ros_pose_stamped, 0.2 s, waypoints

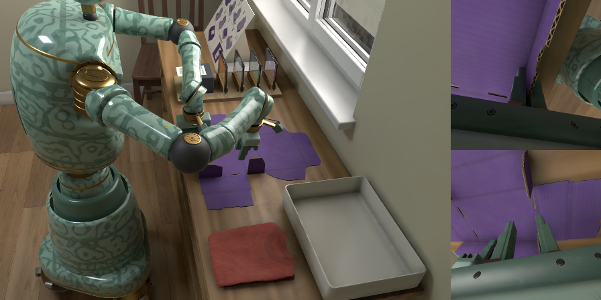R 495 -260 102, -8 21 -97, -8 -98 -21, 31. L 383 -98 17, 1 0 -100, -100 7 -1, 3. Base. Camera 143 -1186 931, 24 73 -64, 96 -27 4
right_pose: {position: {x: 0.4946, y: -0.2601, z: 0.1016}, orientation: {x: -0.993, y: 0.036, z: 0.046, w: 0.105}}
right_gripper: {position: 0.0310}
left_pose: {position: {x: 0.3829, y: -0.0978, z: 0.0166}, orientation: {x: -0.682, y: 0.732, z: -0.003, w: 0.004}}
left_gripper: {position: 0.0030}
base: {forward: 0.0000, left: 0.0000, turn_left: 0.000}

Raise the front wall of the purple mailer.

right_pose: {position: {x: 0.5405, y: -0.2614, z: 0.0982}, orientation: {x: -0.996, y: 0.037, z: 0.071, w: 0.047}}
right_gripper: {position: 0.0340}
left_pose: {position: {x: 0.3834, y: -0.0979, z: 0.0052}, orientation: {x: -0.688, y: 0.726, z: 0.001, w: 0.005}}
left_gripper: {position: 0.0028}
base: {forward: 0.0001, left: -0.0001, turn_left: 0.000}
